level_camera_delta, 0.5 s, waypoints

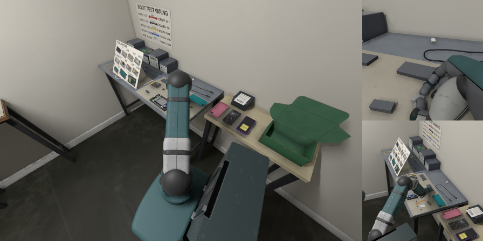R -34 687 857, -48 75 46, 67 -2 74, 1, tips 18 34 106, 18 57 108, 7 43 69. Base. Head -59 50. Camera 1540, 0 77 64, 100 0 0

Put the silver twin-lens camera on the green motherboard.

R500496500500500500499t500502499i500497499m500500500 B500500500 E500500
